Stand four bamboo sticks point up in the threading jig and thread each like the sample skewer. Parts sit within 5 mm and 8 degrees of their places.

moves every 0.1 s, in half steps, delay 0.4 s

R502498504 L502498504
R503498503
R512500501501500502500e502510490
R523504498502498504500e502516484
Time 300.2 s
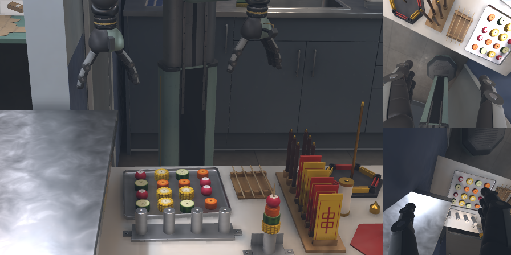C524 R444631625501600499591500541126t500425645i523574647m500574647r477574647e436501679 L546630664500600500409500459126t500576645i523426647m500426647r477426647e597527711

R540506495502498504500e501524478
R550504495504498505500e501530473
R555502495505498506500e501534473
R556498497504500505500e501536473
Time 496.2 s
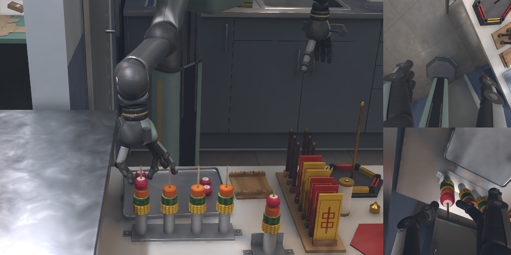C524 R471668563508599489581500559036t500473645i523588641m500527647r477585642e479611659 L602642710501600500442500418126t500576645i523426647m500426647r477426647e622539776

R502478505500502500500i500507494r500504496
R504468509500506500500i500503497
R516472521500508500500r500504496
R530486537500510500500i500503497r500504496
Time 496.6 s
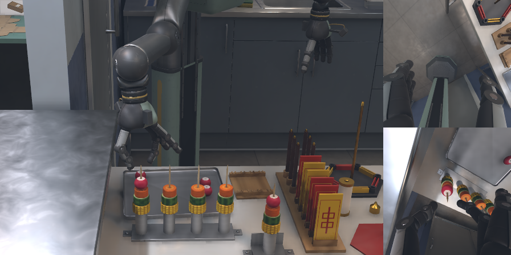C524 R471659563508599489579500561038t500471645i523598633m500527647r477600632e480610658 L602642710501600500442500418126t500576645i523426647m500426647r477426647e622539776

R544516555500510500500
R554544568502512499500
R563564577502512499500
R565572581500510500500r500504496
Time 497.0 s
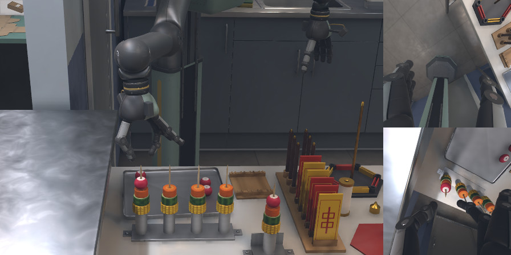C524 R474654566508599489582500558038t500471645i523600632m500527647r477599633e485615660 L602642710501600500442500418126t500576645i523426647m500426647r477426647e622539776

R565574581500510500500
R566574580500512500500
R566574580502512499500
R566574580502512499500r500504496
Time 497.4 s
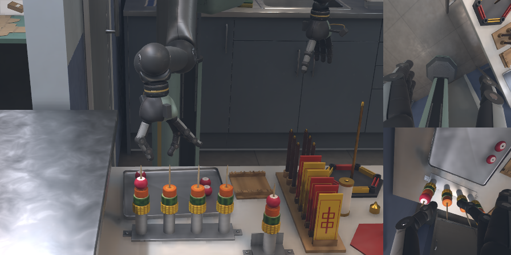C524 R486665580507599488586500550038t500471645i523600631m500527647r477598633e496633674 L602642710500600500442500418126t500576645i523426647m500426647r477426647e622539776

R562568575500510500500
R558564570499508498500
R544550555499508498500r500506494
R531534539500506500500
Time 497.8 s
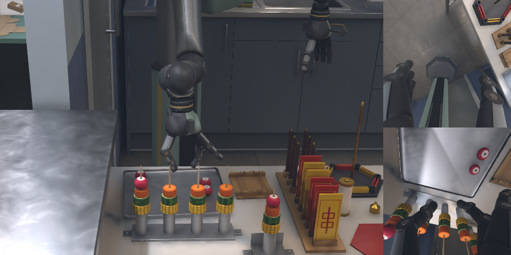C524 R501682598506599488591500542038t500471645i523600631m500527647r477598633e502646693 L602642710501600500442500418126t500576645i523426647m500426647r477426647e621539776

R517518523
R507506510r500504496
hold
hold
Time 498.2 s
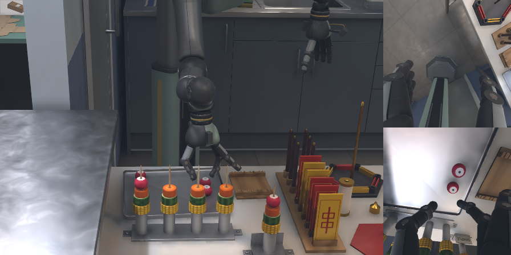C524 R512695611505599487593500536038t500471645i523600631m500527647r477598633e501651707 L602642710501600500442500418126t500576645i523426647m500426647r477426647e621539776

hold
hold
Rr500504496
R499498503
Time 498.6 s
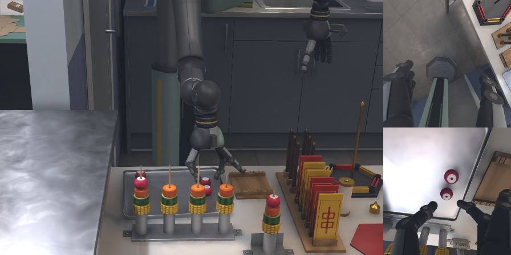C524 R513696613505599487593500536038t500471645i523600631m500527647r477598633e501652708 L602642710501600500442500418126t500576645i523426647m500426647r477426647e621539776

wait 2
R499508503r500504496
R499522503
R498530501
R498534501499500498500t500502500i500502498m500497500
R499530503t500505500m500494500
R499520503t500505500
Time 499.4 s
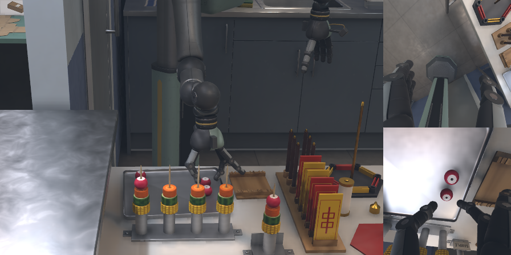C524 R513700613505599487593500536038t500471645i523600631m500527647r477598633e500652708 L602642710501600500442500418126t500576645i523426647m500426647r477426647e621539776

R499510503500500500500t500505500m500494500
Rt500505500m500494500
R501500502t500501500m500497499
Rt500504498i500502498m500493497r500503497
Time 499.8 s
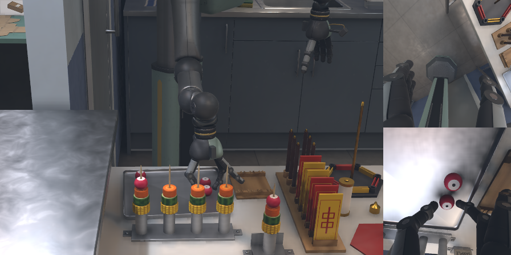C524 R513706612505599487593500536031t500475645i523600632m500523647r477598633e498652708 L602642710501600500442500418126t500576645i523426647m500426647r477426647e621539776

Rt500508497i500499501m500488495r500500499
Rt500509497i500495504m500487495r500497503
Ri500494505m500487496r500496503
Ri500493505r500496503
R500496504r500496503
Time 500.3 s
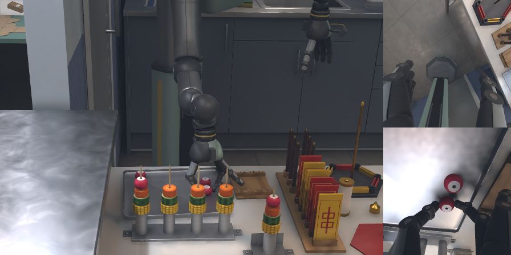C524 R513706612505599487593500536026t500476645i523599633m500520646r477596634e498652708 L602642710501600500442500418126t500576645i523426647m500426647r477426647e621539776

R500486504i500496503r500496503
R499472503i500495503
R501450497500498500500
R502430490i500498501
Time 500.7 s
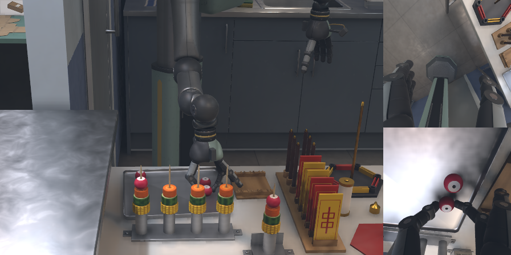C524 R513706613505599488593500536026t500477645i523591639m500520646r477591639e498652708 L602642710501600500442500418126t500576645i523426647m500426647r477426647e621539776

R506416475500496500500i500497501e519486465
R511408460e518478446
R513410441500496500500i500496502e517466425
R515414425501494502500i500495502e514454408
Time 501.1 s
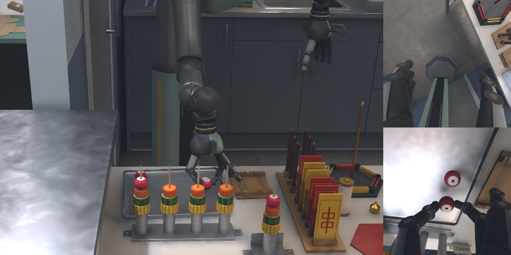C524 R514697611505599488593499536026t500477645i523586641m500520646r477589640e501651707 L602642710501600500442500418126t500576645i523426647m500426647r477426647e621539776

R518418417501494502500e511442403
R519420415500496500500i500496502m500488496
R521420414497496499500
R520422417497496499500
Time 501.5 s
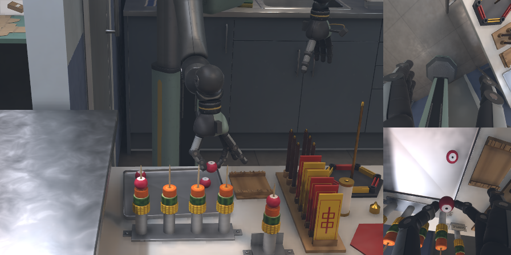C524 R517676596506599488591500541026t500477645i523581644m500520646r477589640e505644692 L602642710501600500442500418126t500576645i523426647m500426647r477426647e621539776

R516426423500496500500
R514436434500496500500
R510454454
R507470471497498499500
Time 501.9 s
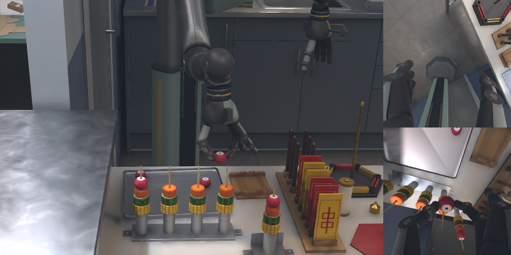C524 R521661579506599488590500543026t500477645i523579645m500520646r477589640e507629672 L602642710501600500442500418126t500576645i523426647m500426647r477426647e621539776

R503482488
R501490497
hold
hold
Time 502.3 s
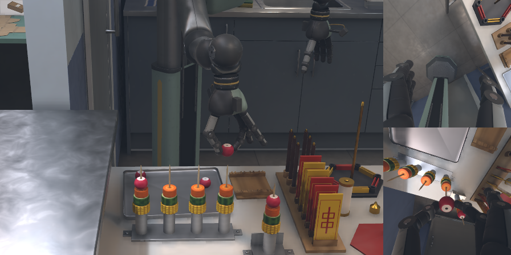C524 R523651567506599489589500545026t500477645i523578645m500520646r477589640e506615661 L602642710501600500442500418126t500576645i523426647m500426647r477426647e621539776

hold
hold
hold
hold
hold
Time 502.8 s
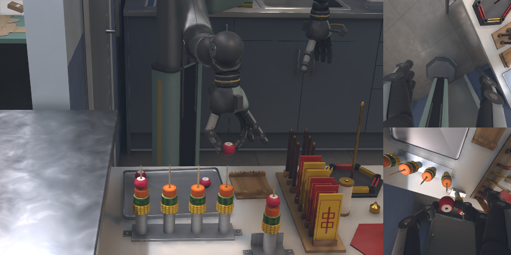C524 R524650566506599488589500545026t500477645i523578645m500520646r477589640e506614660 L602642710501600500442500418126t500576645i523426647m500426647r477426647e621539776

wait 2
R500508504
R500518504
R501524506
R500524504499500498500
R498522505
R498518505
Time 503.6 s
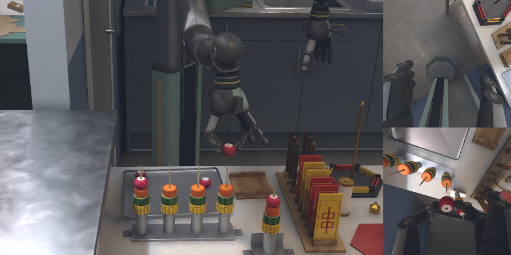C524 R524653567506599488589500545026t500477645i523578645m500520646r477589640e506614660 L602642710501600500442500418126t500576645i523426647m500426647r477426647e621539776

R500520504
R499526503
R499532503
R499538503
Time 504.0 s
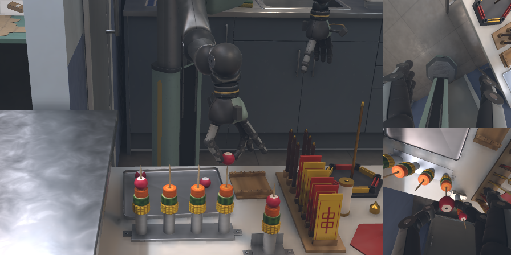C524 R524659567507599488589499545026t500477645i523578645m500520646r477589640e505616661 L602642710501600500442500418126t500576645i523426647m500426647r477426647e621539776

R499542503
R497542503
R500530504
R500514504
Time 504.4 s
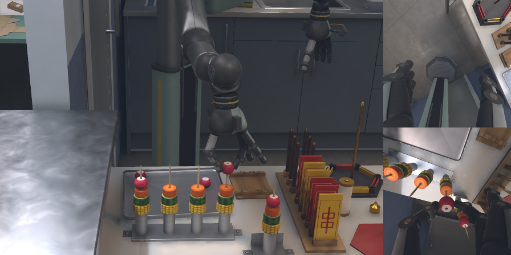C524 R524667567507599488589499545026t500477645i523578645m500520646r477589640e504617662 L602642710501600500442500418126t500576645i523426647m500426647r477426647e621539776

R500504504
hold
hold
Rt500507498m500491497
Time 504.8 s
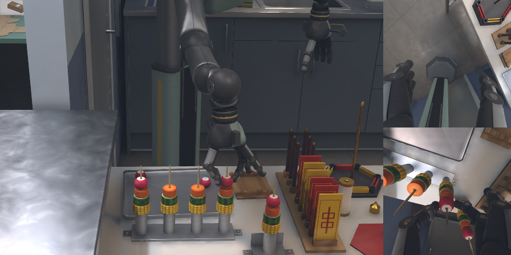C524 R524674567507599488589499545026t500477645i523578645m500520646r477589640e503618662 L602642710501600500442500418126t500576645i523426647m500426647r477426647e621539776

Rt500502499m500497499
Rt500499500m500501500
hold
R500494504t500499500
R500490504t500499500m500501500
R499476507t500497500m500503500
R499466512t500496500m500504500
R496468530498498501500t500497500i500511494m500504500r500506496
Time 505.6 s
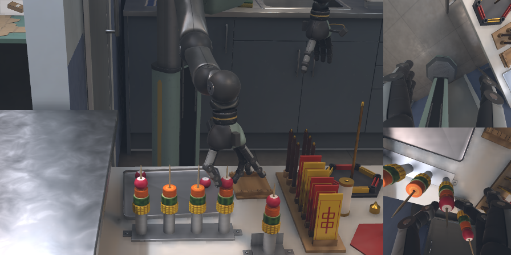C524 R524673567507599488589499545029t500475645i523578645m500522646r477589640e503618662 L602642710501600500442500418126t500576645i523426647m500426647r477426647e621539776

R492482550497496499500i500515491
R488510576497496499500i500516491r500510492
R482536596497496499500i500514490
R477556609497494499500i500510492r500507494
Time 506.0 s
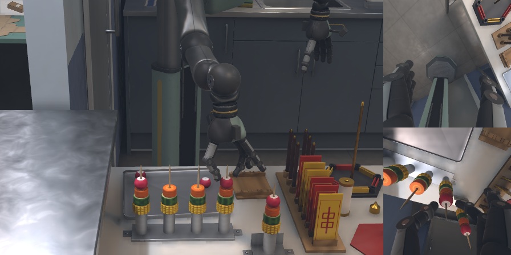C524 R523668569507599488589500546036t500472645i523580644m500525647r477590640e504621665 L602642710501600500442500418126t500576645i523426647m500426647r477426647e621539776

R476560612497494497500r500507494
R478564613497494497500i500504497r500507494
R478564613497494499500r500507494
R478560608497494499500r500504496
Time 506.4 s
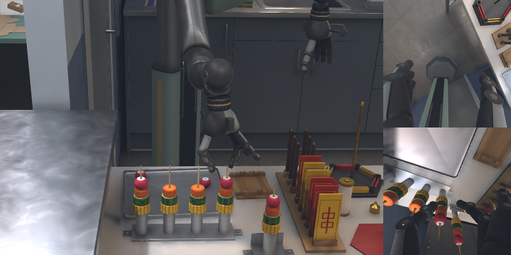C524 R519676591509598485587500550038t500471645i523600632m500527647r477596635e506639683 L602642710501600500442500418126t500576645i523426647m500426647r477426647e621539776

R481556599497496499500r500502498
R484544577497496499500
R490530555
R493514529
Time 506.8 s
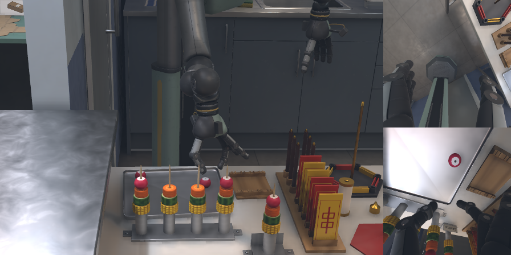C524 R514690614511598482585500553038t500471645i523603629m500527647r477602629e508651708 L602642710501600500442500418126t500576645i523426647m500426647r477426647e621539776

R497506512
hold
hold
hold
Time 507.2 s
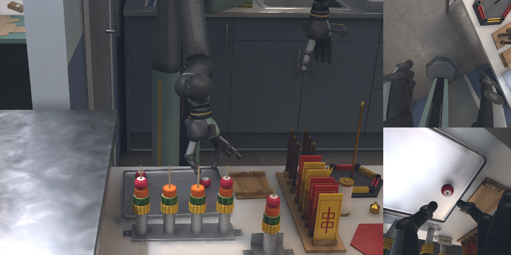C524 R512696624512598481584500554038t500471645i523603629m500527647r477603629e508654722 L602642710501600500442500418126t500576645i523426647m500426647r477426647e621539776

hold
hold
hold
hold
hold
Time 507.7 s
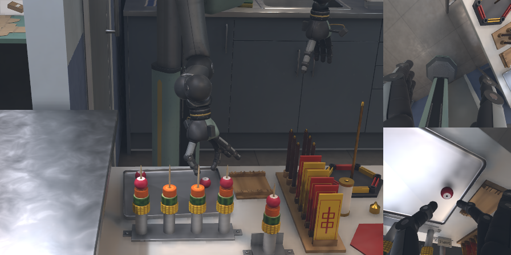C524 R512696624512598482584500554038t500471645i523603629m500527647r477603629e508654722 L602642710501600500442500418126t500576645i523426647m500426647r477426647e621539776

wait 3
R501510502499500498500
R501522502
R501530502
R499534503t500501500m500498500
R499530503t500505500m500495500
R499520503
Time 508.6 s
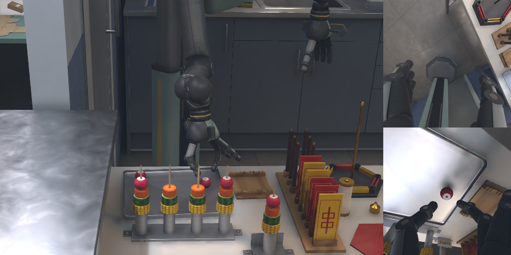C524 R513700624512598482584500554038t500471645i523603629m500527647r477603629e507654722 L602642710501600500442500418126t500576645i523426647m500426647r477426647e621539776

R499512503t500505500m500495500
Rt500505500m500495500
Rt500501500m500499500
Rt500503499i500499501m500494498r500498502
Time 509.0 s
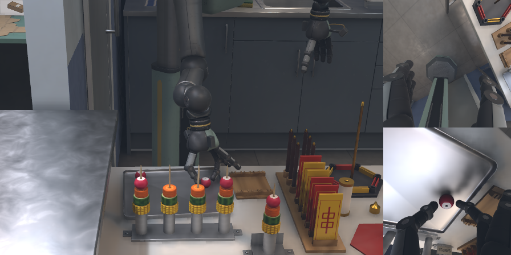C524 R513706624512598482584500554030t500475645i523603629m500523647r477603629e503655723 L602642710501600500442500418126t500576645i523426647m500426647r477426647e621539776

Rt500506498i500496503m500489496r500494505
Rt500508497i500493506m500487495
Ri500494505m500488496r500494505
Rt500508497i500494505m500487496r500494505
R499494503t500508498i500494505r500494505
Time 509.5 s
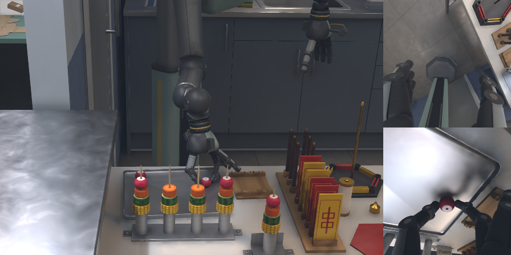C524 R513706624512598482584500554027t500477645i523601631m500521646r477601631e502655723 L602642710501600500442500418126t500576645i523426647m500426647r477426647e621539776

R499482503499498498500i500494504r500493505
R498466501
R499442494500496500500i500496502
R497422484501494502500i500495503r500497502e534488467
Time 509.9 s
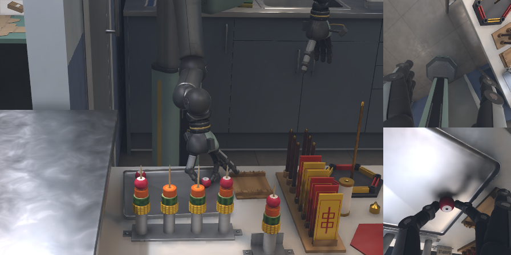C524 R513706624512598482584500554026t500477644i523595636m500521646r477595636e502655723 L602642710501600500442500418126t500576645i523426647m500426647r477426647e621539776

R494410461500492500500i500494503m500488496
R493412440500490500500i500494503
R490416419500490500500
R488422405501490502500i500495502
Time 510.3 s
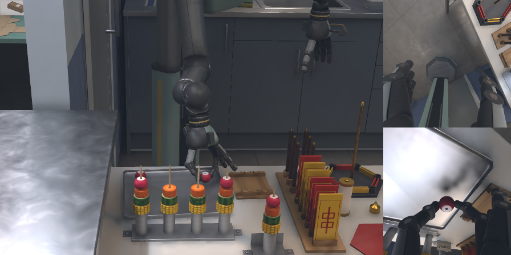C524 R512695622513597482582499557026t500477645i523587641m500520646r477589640e510653719 L602642710501600500442500418126t500576645i523426647m500426647r477426647e621539776

R486424395501488502500
R487426394498488501500
R488426396497490499500
R488428400497490499500
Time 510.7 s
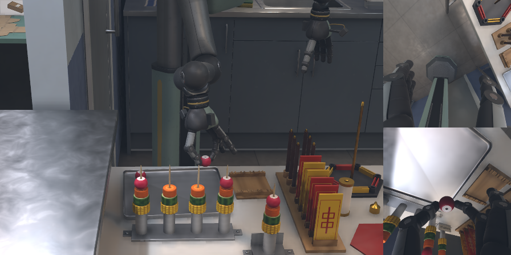C524 R511679608515597483578499562026t500477645i523582643m500520646r477587641e513646698 L602642710501600500442500418126t500576645i523426647m500426647r477426647e621539776

R488430405498490501500
R489440417498492501500
R492454438499494498500
R495468460499496498500
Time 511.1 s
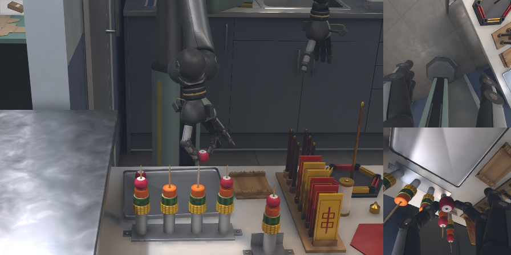C524 R508662581516597485572499570026t500477645i523579644m500520646r477587641e507631674 L602642710501600500442500418126t500576645i523426647m500426647r477426647e621539776

R498482481
R500490496
hold
hold
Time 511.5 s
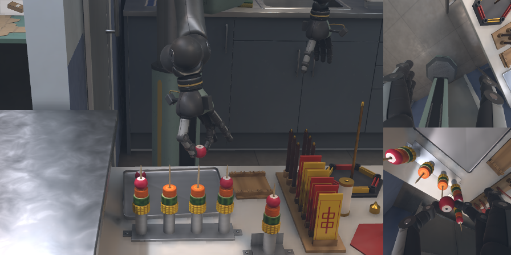C524 R506653567517598486568498573026t500477645i523579644m500520646r477587641e500616661 L602642710501600500442500418126t500576645i523426647m500426647r477426647e622538776

hold
hold
hold
hold
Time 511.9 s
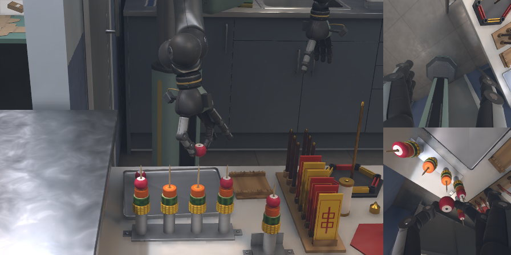C524 R506651565517597485568499573026t500477645i523579644m500520646r477587641e500615660 L602642710501600500442500418126t500576645i523426647m500426647r477426647e622538776

R499498507
hold
hold
R499496503
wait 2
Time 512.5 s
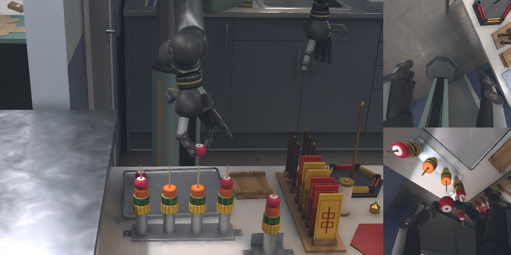C524 R506651566517597485568499573026t500477645i523579644m500520646r477587641e500616661 L602642710501600500442500418126t500576645i523426647m500426647r477426647e622538776

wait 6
R500506504
R500516504498500501500
R502522504
R501522502
R499518503
R499516503
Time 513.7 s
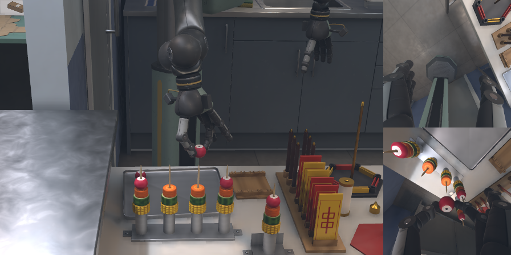C524 R506653566517597485568499573026t500477645i523579644m500520646r477587641e500617661 L602642710501600500442500418126t500576645i523426647m500426647r477426647e622538776

R500520504
R500526504
R500534504
R497540503
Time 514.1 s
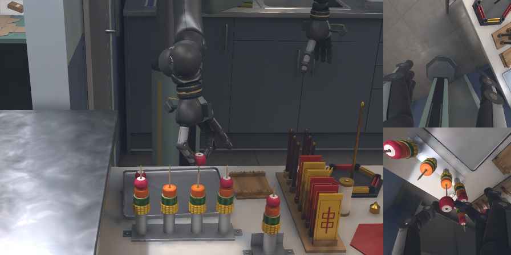C524 R506658565517597485568500573026t500477645i523579644m500520646r477587641e499618662 L602642710501600500442500418126t500576645i523426647m500426647r477426647e622538776

R497542503
R499540503
R500530504
R500516504
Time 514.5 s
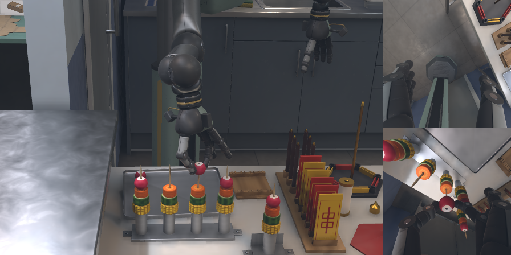C524 R506667566517597485568500573026t500477645i523579644m500520646r477587641e497620663 L602642710501600500442500418126t500576645i523426647m500426647r477426647e622539776

hold
R500498504
hold
hold
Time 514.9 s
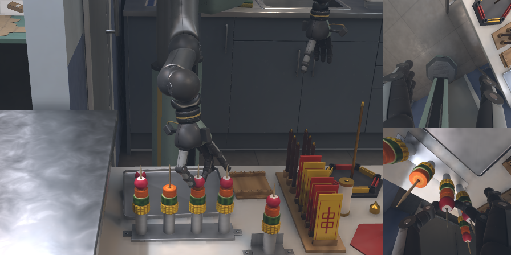C524 R506674566517597485568500573026t500477645i523579644m500520646r477587641e495621663 L602642710501600500442500418126t500576645i523426647m500426647r477426647e622538776

Rt500507498m500491498
Rt500502499m500497499
Rt500499500m500500499
Rm500501500
R500496504t500499500
R501490506500498500500t500499500m500501500
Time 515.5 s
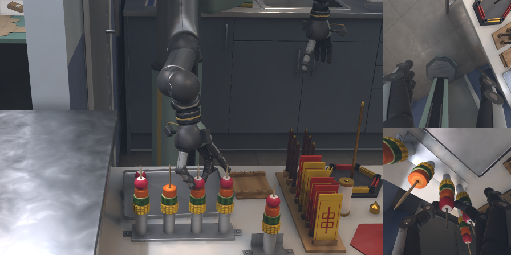C524 R506674566517597485568500573026t500477645i523579644m500521646r477587641e495621664 L602642710501600500442500418126t500576645i523426647m500426647r477426647e622539776

R497474508t500497500m500502500
R492454510500500500500t500496500i500502499m500503500r500501499
R486438517500502500500t500497500i500512494m500503500r500508494
R480430529500504500500i500514492m500503500r500512491
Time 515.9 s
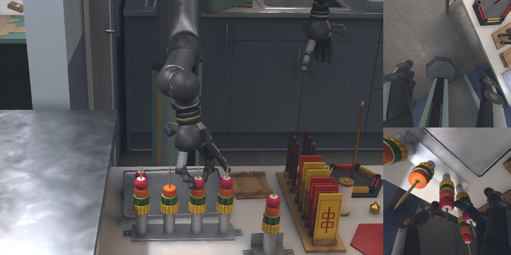C524 R506673566517597485568500573030t500475645i523579644m500523646r477587641e495621664 L602642710501600500442500418126t500576645i523426647m500426647r477426647e622539776

R472450545500508500500t500499500i500514492
R462482561500514500500i500513491r500509493
R454520578500522500500i500510492r500506495
R447544592498526501500
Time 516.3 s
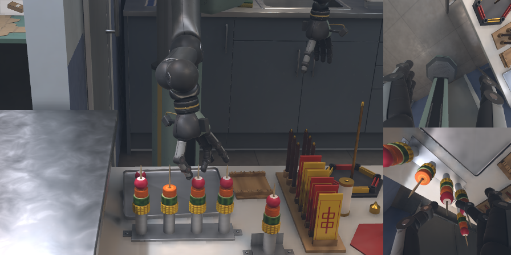C524 R504663568517597485568500573035t500472645i523585641m500525646r477590639e499622665 L602642710501600500442500418126t500576645i523426647m500426647r477426647e622538776

R443558598498528501500i500503497e506576592
R442562600497528499500i500504496e501570596
R442564600497528499500i500504496
R442564600497530499500
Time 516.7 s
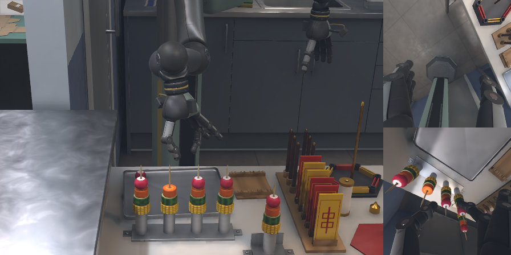C524 R495662582515597482577500564038t500472645i523600632m500527646r477601630e503634677 L602642710501600500442500418126t500576645i523426647m500426647r477426647e621539776

R443562598497530499500
R443564598497528499500
R446562594497526497500
R450556588497526497500
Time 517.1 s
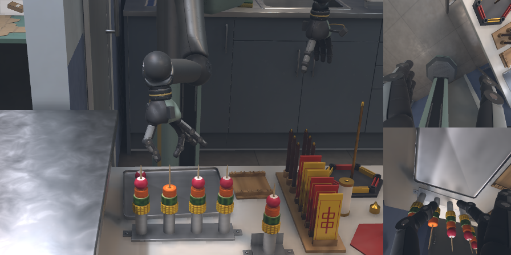C524 R483676603511597477589501546038t500472645i523599632m500527646r477602630e505648698 L602642710501600500442500418126t500576645i523426647m500426647r477426647e621539776

R459542571497520499500
R471530552497514499500
R483516530497508499500
R492506512500504500500
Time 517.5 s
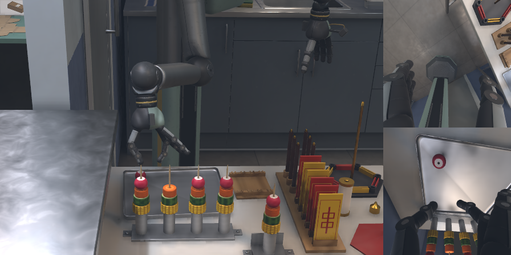C524 R470690624508596472597500526038t500472645i523599632m500527646r477602630e509653717 L602642710501600500442500418126t500576645i523426647m500426647r477426647e621539776

R498500505
hold
R499498503
hold
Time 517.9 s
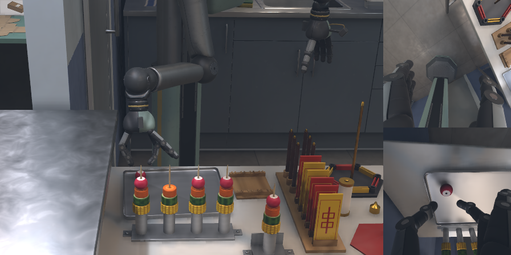C524 R465696633506595470599499516038t500472645i523599632m500527646r477602629e511653722 L602642710501600500442500418126t500576645i523426647m500426647r477426647e621539776

hold
hold
hold
R500498500
hold
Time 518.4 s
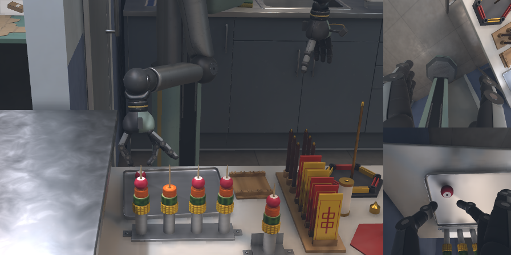C524 R465697633505595470599500516038t500472645i523599632m500527646r477602629e511653723 L602642710501600500442500418126t500576645i523426647m500426647r477426647e621539776

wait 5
R500510504
R500522504
R500530504498502501500
R500532504t500501500i500504497m500499500
